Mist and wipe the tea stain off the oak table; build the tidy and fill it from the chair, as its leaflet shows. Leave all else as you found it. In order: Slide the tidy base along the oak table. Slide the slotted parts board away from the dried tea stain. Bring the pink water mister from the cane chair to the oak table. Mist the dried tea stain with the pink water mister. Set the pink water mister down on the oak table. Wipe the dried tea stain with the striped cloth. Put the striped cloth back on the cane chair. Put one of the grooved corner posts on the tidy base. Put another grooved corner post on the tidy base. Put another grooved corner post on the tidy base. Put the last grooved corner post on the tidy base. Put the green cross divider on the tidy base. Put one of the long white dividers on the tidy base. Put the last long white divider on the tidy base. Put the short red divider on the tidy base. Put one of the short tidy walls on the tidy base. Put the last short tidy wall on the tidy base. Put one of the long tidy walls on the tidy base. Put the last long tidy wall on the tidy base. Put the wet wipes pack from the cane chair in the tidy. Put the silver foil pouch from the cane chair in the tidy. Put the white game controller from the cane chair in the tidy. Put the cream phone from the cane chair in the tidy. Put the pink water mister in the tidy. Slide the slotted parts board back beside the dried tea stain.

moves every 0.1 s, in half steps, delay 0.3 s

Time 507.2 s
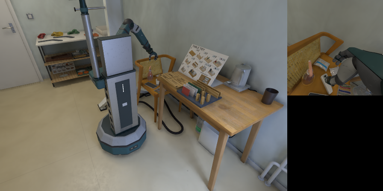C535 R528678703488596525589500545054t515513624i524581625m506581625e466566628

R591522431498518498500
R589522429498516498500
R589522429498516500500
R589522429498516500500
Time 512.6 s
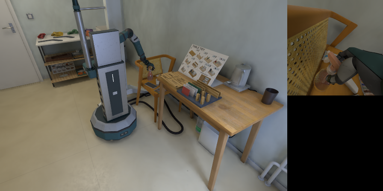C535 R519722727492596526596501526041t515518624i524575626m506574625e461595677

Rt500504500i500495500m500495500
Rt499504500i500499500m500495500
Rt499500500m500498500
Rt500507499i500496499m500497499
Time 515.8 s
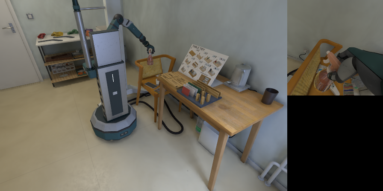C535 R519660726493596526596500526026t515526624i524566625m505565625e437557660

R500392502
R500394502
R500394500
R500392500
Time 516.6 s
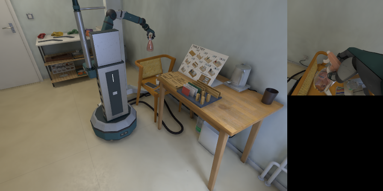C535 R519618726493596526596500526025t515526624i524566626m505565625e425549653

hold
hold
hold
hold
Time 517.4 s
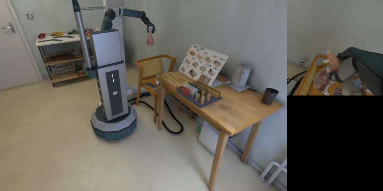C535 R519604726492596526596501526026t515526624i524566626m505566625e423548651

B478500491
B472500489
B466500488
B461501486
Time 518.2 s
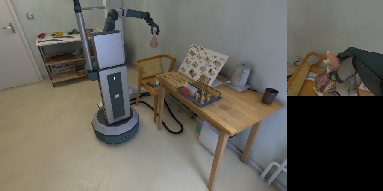C535 R534604704494596526598501521026t515526624i524566626m505566625e436548631

B438501479
R500498498t503520495m501491497 B434501477
B431502476
B429502475
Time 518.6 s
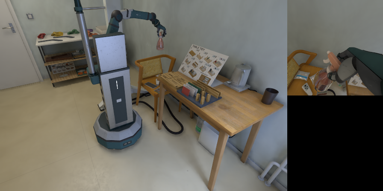C535 R548604681495596526599501517026t515526624i524566626m505566625e446548615

B427502475
B425502475
B424502474
B423502474
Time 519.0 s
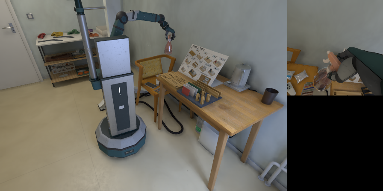C535 R568604641497596526600501509026t516525624i524567626m507566625e463548580

B423502474
B423502474
R500498500 B424502474
B425502474
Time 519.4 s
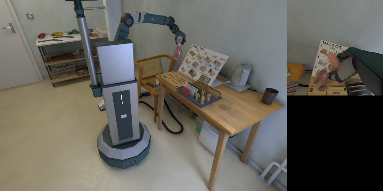C535 R583604606499596527600501502026t516525624i524567626m507566625e472548556

B427502475
B429501476
B432501477
B435501477
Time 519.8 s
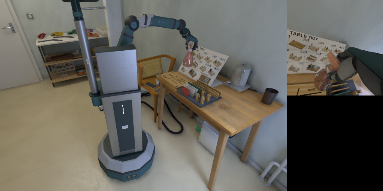C535 R599604559501596527600501494026t516525624i524567626m507566625e485548515

B438501478
B442501480
B447501481
B452501483
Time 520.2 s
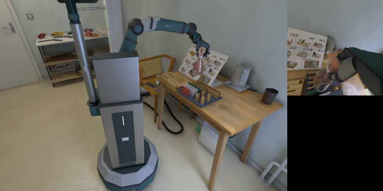C535 R607604526503596527599501488026t516525624i524567626m507566625e491548493

R498498502 B456501485
B461501487
B467501489
B473500491
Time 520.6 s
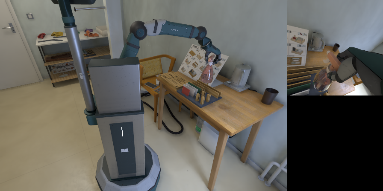C535 R614604492504596526598501482026t516525624i524567626m507566625e496548464

B478500494
B484500495
B490500495
R500500502
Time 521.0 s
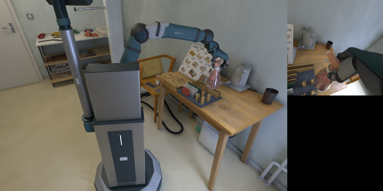C535 R616604475505596526598501479026t516525624i524567626m507566625e497548453

hold
hold
hold
hold
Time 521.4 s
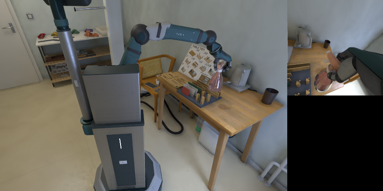C535 R617604469505596526598501478026t516525624i524567626m507566625e497548448

hold
hold
hold
hold
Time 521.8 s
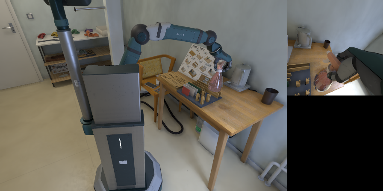C535 R617604469505596526597501478026t516526624i524567626m507566625e497548448

hold
hold
hold
hold
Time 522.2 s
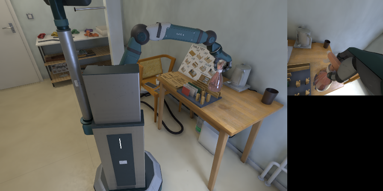C535 R617604469505596526597501478026t516526624i524567626m507566625e497548448

hold
hold
hold
hold
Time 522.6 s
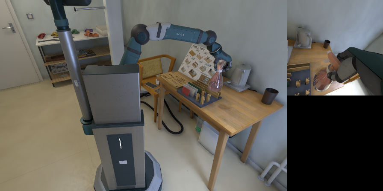C535 R617604469505596526597501478026t516526624i524567626m507566625e497548448

hold
hold
hold
hold
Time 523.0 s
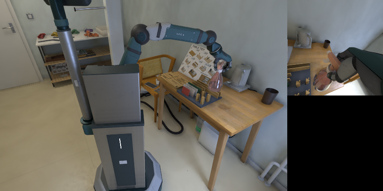C535 R617604469505596526597501478026t516526624i524567626m507566625e497548448

R506530480500504500500
R514562462500508500500
R517580452500510498500
R517578450500510498500
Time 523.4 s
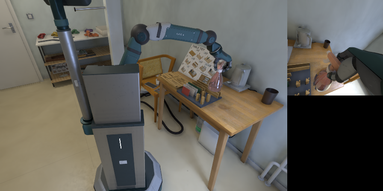C535 R617604469505596526597501478026t516526624i524567626m507566625e497548448

R515578450500510498500
R515578452500508498500t503520494
R510578464500506498500
R506572476
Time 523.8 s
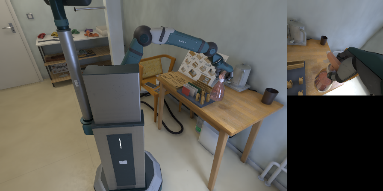C535 R621621459508596526596500471026t516526624i524567626m507566625e503550446

R502570488500502500500
R500568494
R500552498
R500532500
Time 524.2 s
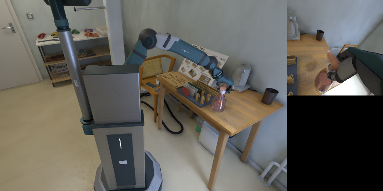C535 R623637453510596526595499467026t517526624i524567626m507566625e509554445

R498514500
R498504500
hold
hold
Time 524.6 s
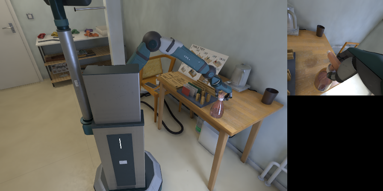C535 R623647453509596526594500467026t517526624i524567626m507566625e512555445

Rt501515496i499491498m499493498
Rt500505499i500497499m500498499
Rt500499500i500501500m500501500
Rt500497500i499503500m500503500
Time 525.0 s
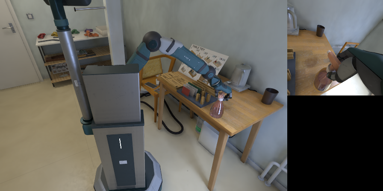C535 R623647453510596526594499467026t518526624i524567626m507565625e512555445

Rt500495500i499505500m500505500
R500502500t499486500i500515500m500516500
Rt498489500i500513499m500513500
Rt498493500i500508500
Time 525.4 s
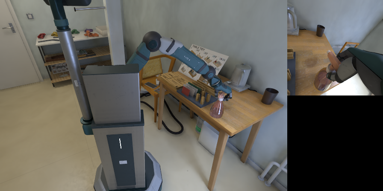C535 R623647453509596526594500467031t518523624i524569626m507568625e512556445

Ri500501500
Rt499500500
hold
hold
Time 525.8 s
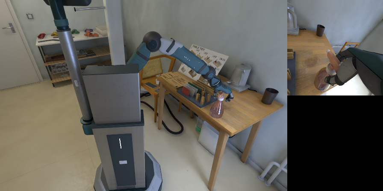C535 R623647453509596526594500467055t516512625i524582625m507581625e512556445

hold
R500464500
R500426500
R498406500
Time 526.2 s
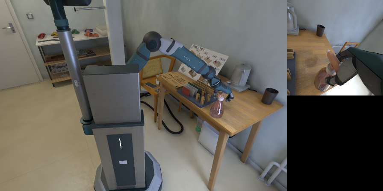C535 R623647453509596526594500467055t515512625i524582626m507581625e512556445

R500416500
R502446500
R500480500
hold
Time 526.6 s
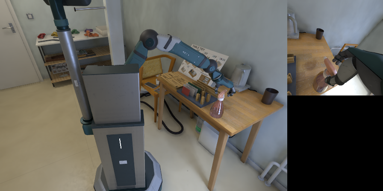C535 R623633453510596526594499467055t515512625i524582626m507581625e506552444

hold
hold
hold
hold
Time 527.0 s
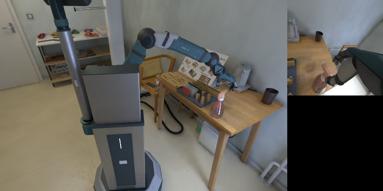C535 R623628453509596526594500467055t515512625i524582626m507581625e505552444

hold
hold
hold
hold
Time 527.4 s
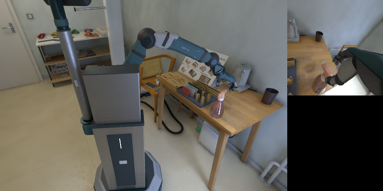C535 R623628453509596526594500467055t515512625i524582626m507581625e505552444

hold
hold
hold
hold
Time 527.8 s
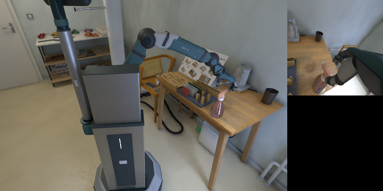C535 R623628453509596526594500467055t515512625i524582626m507581625e505552444

hold
hold
hold
hold
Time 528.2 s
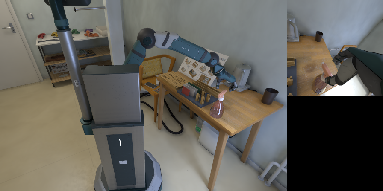C535 R623628453509596526594500467055t515512625i524582626m507581625e505552444

hold
hold
hold
hold
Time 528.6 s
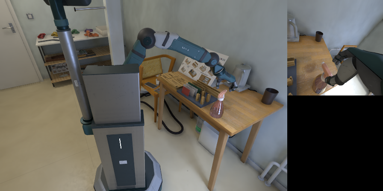C535 R623628453509596526594500467055t515512625i524582626m507581625e505552444

hold
hold
hold
hold
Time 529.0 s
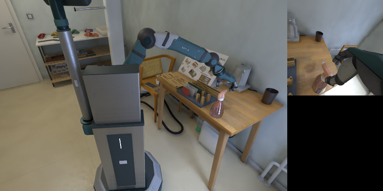C535 R623628453509596526594500467055t515512625i524582626m507581625e505552444

hold
hold
hold
hold
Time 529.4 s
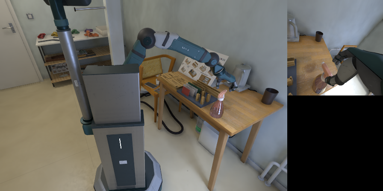C535 R623628453509596526594500467055t515512625i524582626m507581625e505552444

hold
hold
hold
hold
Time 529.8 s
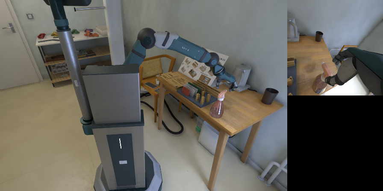C535 R623628453509596526594500467055t515512625i524582626m507581625e505552444

hold
hold
hold
hold
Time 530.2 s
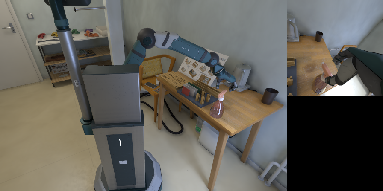C535 R623628453509596526594500467055t515512625i524582626m507581625e505552444

hold
hold
hold
hold
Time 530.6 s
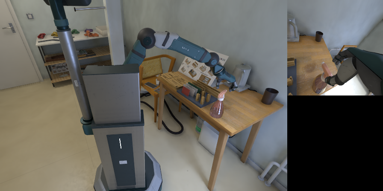C535 R623628453509596526594500467055t515512625i524582626m507581625e505552444

hold
hold
hold
hold
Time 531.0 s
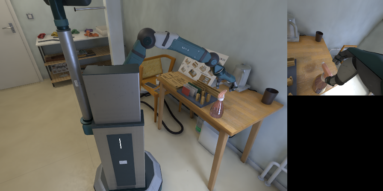C535 R623628453509596526594500467055t515512625i524582626m507581625e505552444

R500492502484480496500t500498500i500502500m500503500
R500486504466460492500t500489500i500511500m500511500
R500482506458450490500
R500484506458450490500
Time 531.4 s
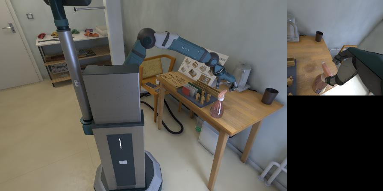C535 R623628453509596525595499468055t515512625i524582626m507581625e505551445

R498484508458452490500
R496484508458452490500
R496484506458454488500
R498486506456454489500
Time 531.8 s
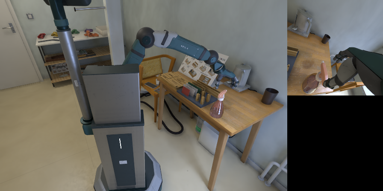C535 R623625453511599502599489500075t515502625i524592626m507592625e504551445

R496488506456454491500
R496486506454456489500
R496486504454456489500
R496488504456460489500
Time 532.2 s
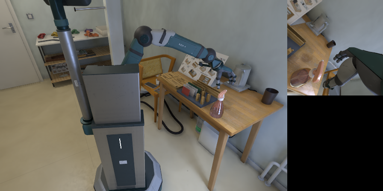C535 R623622453522595477592487537076t515501625i524592626m507592625e501549446

R498494502472474492500
hold
R500500500
hold
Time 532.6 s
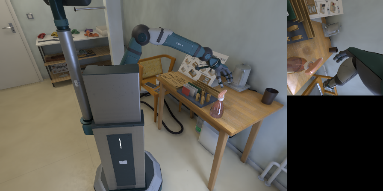C535 R623619453540581458575498567076t515501625i524592626m507592625e498548447

hold
B504500500
B516500500
B531500500
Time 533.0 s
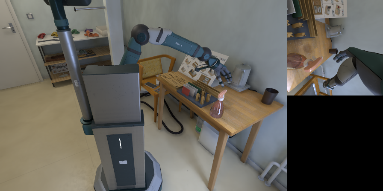C535 R623618453543579456572500570076t515501625i524592626m507592625e498548447

B538500500
B532500500
B517500500
hold
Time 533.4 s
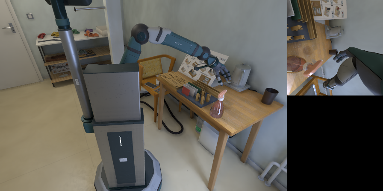C535 R622618459543579456572500570076t515501625i524592626m507592625e497548453

hold
hold
hold
hold
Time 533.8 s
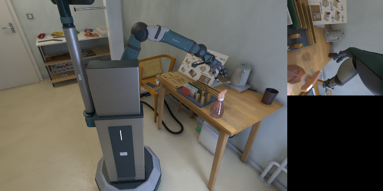C535 R622618468543579456572500569076t515501625i524592626m507592625e497548462

hold
R474516504504502500500
R452534509506504502500
R456558509506502502500
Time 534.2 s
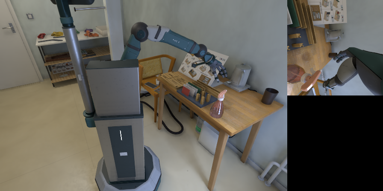C535 R622618468543579456572500569076t515501625i524592626m507592625e497548462

R478580504
R490592502502502502500
R490586502
R492554502
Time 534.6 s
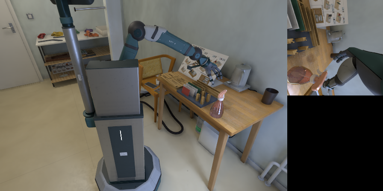C535 R614627469542580458573498568076t515501625i524592626m507592625e495547462

hold
hold
hold
hold
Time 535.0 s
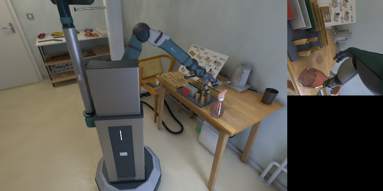C535 R613641469541581458574498568076t515501625i524592626m507592625e499549462

hold
R502500502500500500500
hold
R500500500
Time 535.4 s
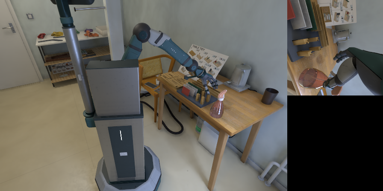C535 R613642469541581458574498568076t515501625i524592626m507592625e499549462

hold
hold
hold
hold
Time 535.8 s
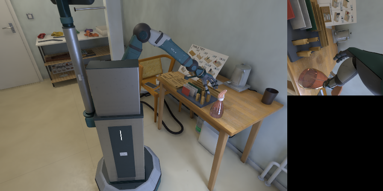C535 R613642469541581458574498568076t515501625i524592626m507592625e499549462

hold
hold
hold
hold
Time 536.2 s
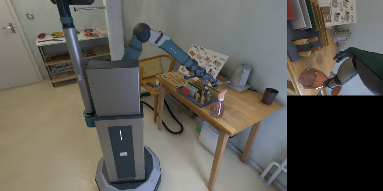C535 R613642469541581458574498568076t515501625i524592626m507592625e499549462

hold
hold
hold
hold
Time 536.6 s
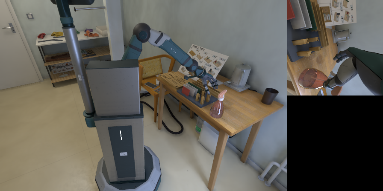C535 R613642469541581458574498568076t515501625i524592626m507592625e499549462

hold
hold
hold
hold
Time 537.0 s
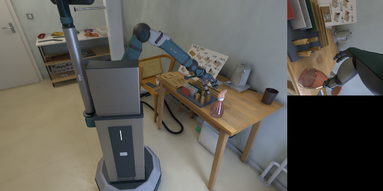C535 R613642469541581458574498568076t515501625i524592626m507592625e499549462

hold
hold
hold
hold
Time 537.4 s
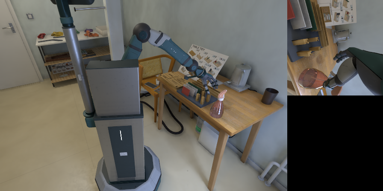C535 R613642469541581458574498568076t515501625i524592626m507592625e499549462

hold
hold
hold
hold
